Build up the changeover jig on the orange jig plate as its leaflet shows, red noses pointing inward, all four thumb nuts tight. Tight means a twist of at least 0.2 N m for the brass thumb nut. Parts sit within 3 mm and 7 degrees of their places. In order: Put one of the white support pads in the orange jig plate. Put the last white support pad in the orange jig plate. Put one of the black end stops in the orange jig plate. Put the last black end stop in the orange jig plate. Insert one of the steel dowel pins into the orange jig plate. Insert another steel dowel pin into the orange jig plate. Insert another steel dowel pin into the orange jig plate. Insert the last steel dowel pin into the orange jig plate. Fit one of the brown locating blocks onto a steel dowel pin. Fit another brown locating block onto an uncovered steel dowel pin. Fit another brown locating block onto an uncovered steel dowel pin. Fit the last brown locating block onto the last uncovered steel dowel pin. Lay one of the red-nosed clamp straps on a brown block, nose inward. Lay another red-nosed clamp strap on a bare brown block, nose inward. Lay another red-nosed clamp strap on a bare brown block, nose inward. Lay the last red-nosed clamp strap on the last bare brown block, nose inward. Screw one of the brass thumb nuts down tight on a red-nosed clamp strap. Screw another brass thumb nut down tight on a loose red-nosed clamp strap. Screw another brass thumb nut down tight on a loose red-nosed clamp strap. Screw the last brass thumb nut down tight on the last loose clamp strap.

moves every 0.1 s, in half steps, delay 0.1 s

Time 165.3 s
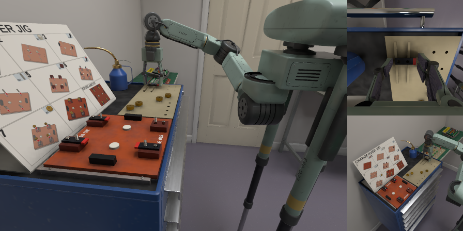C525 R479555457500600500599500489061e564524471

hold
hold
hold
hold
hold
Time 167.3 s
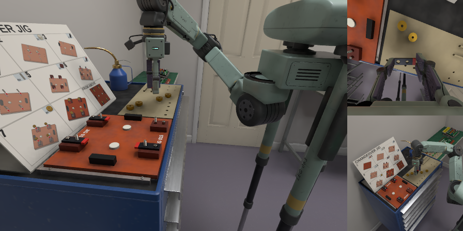C525 R488542389500600501461499592051e534517458

R515500374497392500500
R516502380497396500500
R515508396499406499500e425502431
R511514419500424500500e453492445
R507514444497446500500e468500464
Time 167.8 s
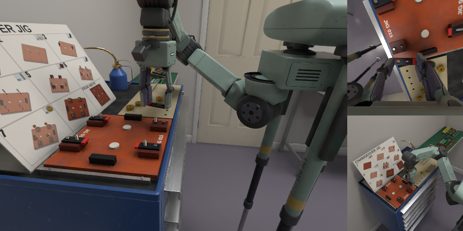C525 R492544360500600501404500527051e511518440

R504510469497466500500e479508479
R501506487499484499500
R500502497500496500500
hold
R499500501
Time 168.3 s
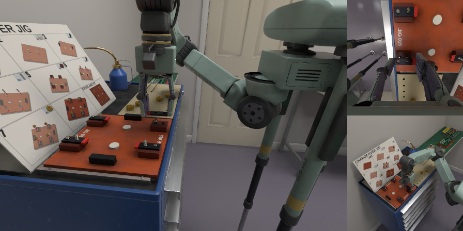C525 R492545356500600500401500511051e508519437

R499500501500500500500
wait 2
R500504500
R497510500
R497512500
R500510500
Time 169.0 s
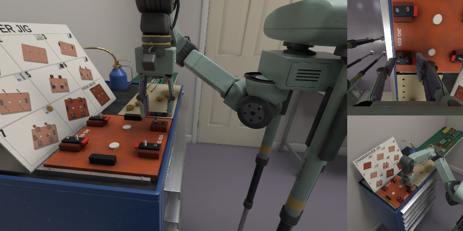C525 R492546356500600500401500511051e508519438

R500510500
R500510500
R500510500
R500510500
R500510500
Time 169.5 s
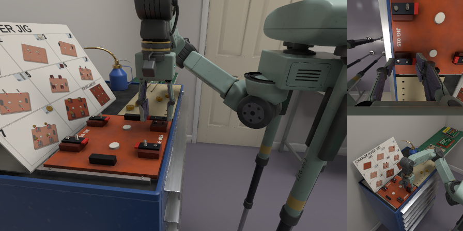C525 R492549356500600500401500511051e508521438

R500508500
hold
hold
hold
R500504500
R500506500
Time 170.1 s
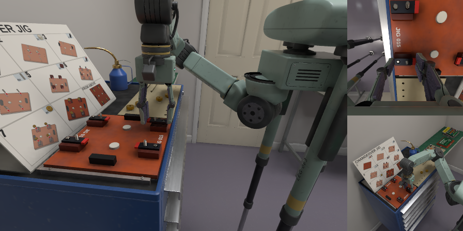C525 R492551356500600500401500511051e508522439

R500506500
R500504500500500500510
R500502500500500500508
hold
hold
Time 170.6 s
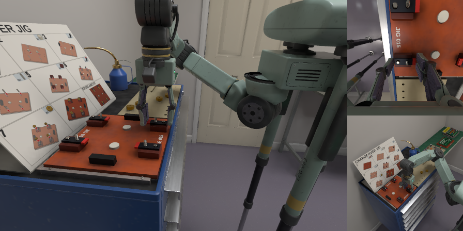C525 R492552356500600500401500511060e508522439

hold
hold
R500494500
R500484500
R500470500
R500462503500498500474
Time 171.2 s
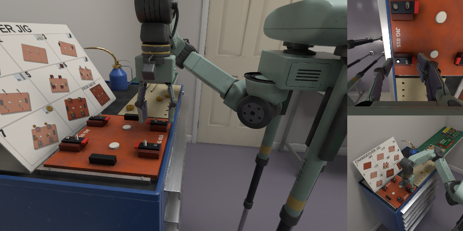C525 R492549356500600500401500511060e508521439

R501466511500492500500
R501478525500486500500
R503490551500472500500e529504539
R506498578500460500500e556500563
R510498606500448500500e585498582
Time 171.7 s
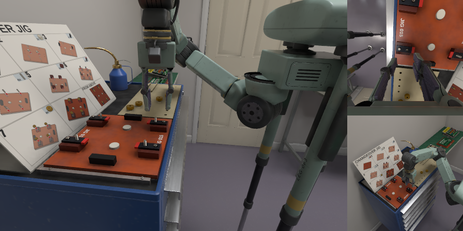C525 R492543364500600500400500496036e511520442

R510500624500438500500e606500586
R510500633500432500500e618502581
R510500633503432500500e619504568
R510500633503434500500e618504554
R509502631501434499500e614504543
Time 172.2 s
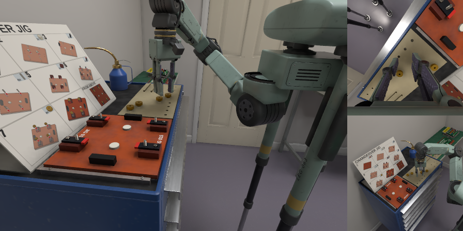C525 R495543397500600500419499442033e539521463

R508512614500442500500e598508531
R507524589501452501500e575512521
R503524556503466500500e546508512
R500518533503476500500e527504506
R501510514e517494499
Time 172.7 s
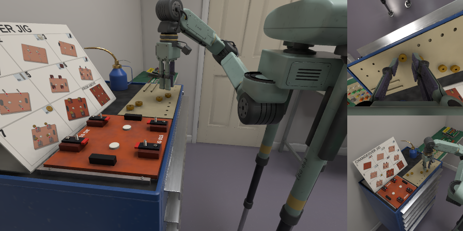C525 R497547421500600499451499413034e562524471

Re517486496
R500500500
R499502499500500500500
hold
R500500500
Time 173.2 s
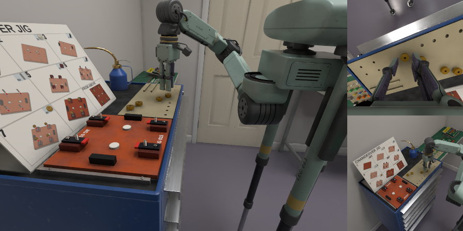C525 R497548422500600500454500411034e565523471

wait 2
R500512500e514488496
R499524501e525480493
R500528503e521490497
R500524500e509502502
R500518500
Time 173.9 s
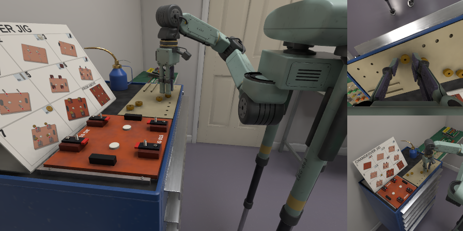C525 R497552422500600500454500411034e569520470

R500512500
R500508500
hold
R500502500
R500500500500500500481
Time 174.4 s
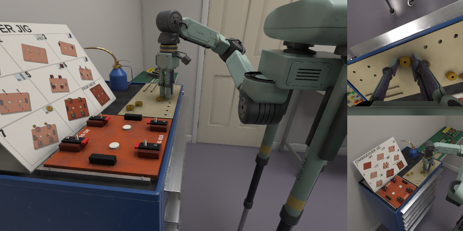C525 R497555422500600500454500411034e569521470

hold
R500500500
hold
hold
hold
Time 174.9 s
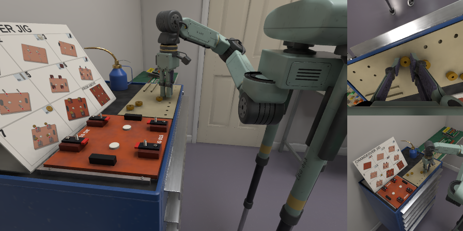C525 R497555422500600500454500411024e569522470

hold
hold
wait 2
R500494500
R500484500
R500468500
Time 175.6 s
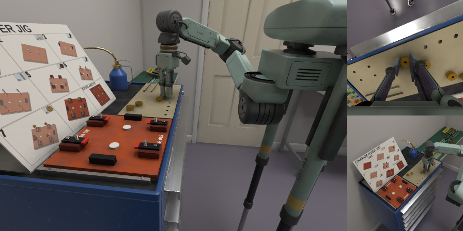C525 R497555422500600500454500411023e569521470

R499454499500498500500
R495448490500492500500
R489450479500482500500e464486489
R478462459501474499500e443488486
R468476437501468499500
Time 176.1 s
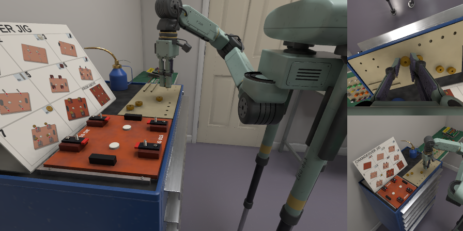C525 R496544420500600500460500408023e565517468

R455488412500466500500
R447498400499466501500
R444502391499466501500e391490451
R444500391499466501500
R443500390499466501500
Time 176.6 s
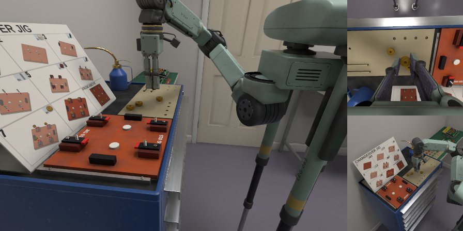C525 R483540394501600500493500400023e534513456

R443500390499466501500
R443502390499466501500
R443502390500464503500e421492414
R443500390500464503500e428494409
R441500391499466501500e432500405
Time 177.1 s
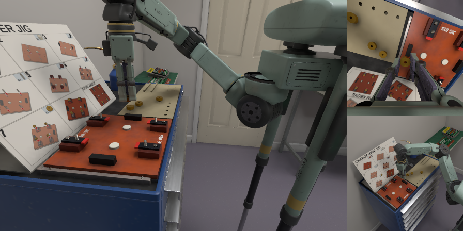C525 R469541368501600501522500402023e515511438

R441502391499466501500
R444504394497466503500
R454508408497466503500
R462514431499468501500
R473514455499474501500
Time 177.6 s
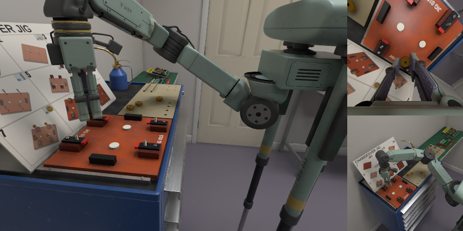C525 R454541338501600500554500416023e497513408

R484512475500482503500
R492508491500490503500
hold
hold
hold
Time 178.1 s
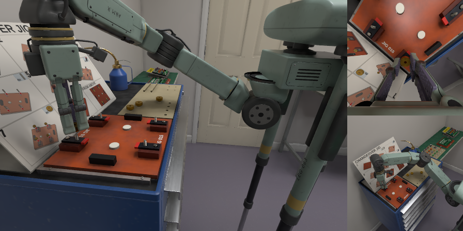C525 R451543333500600500564500423023e495515405

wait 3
R500504500
R500510500
R500512500
R500510500
R500508500
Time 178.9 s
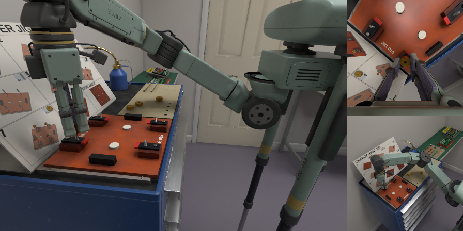C525 R450545333500600500563500423023e495515405

R500508500
R500508500
R500508500
R500506500
R500506500
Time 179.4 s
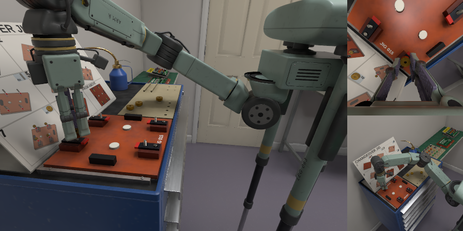C525 R450547333500600500563500423023e494517406

hold
hold
R500502500500550500500
R500502500500600500500
R500502500500618500500e517470502
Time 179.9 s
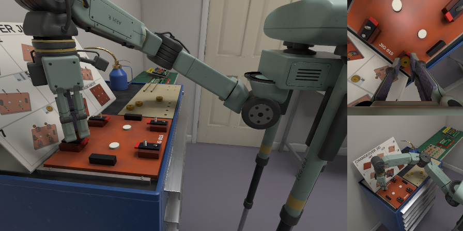C525 R451548333500600500543500410023e495515406

R500502500500622500500e510484501
R500502500500622500500
R499502501500622500500e497506500
R499502501500620500500
R499502501500622500500e494508500
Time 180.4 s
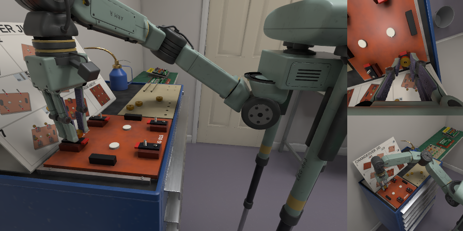C525 R451548333500600500438500422023e497512406

R499502501500624500500
R499502501500624500500e499502501
R499502501500622500500e500500500
R499502501500622500500e497504500
R499502501500620500500e499502501
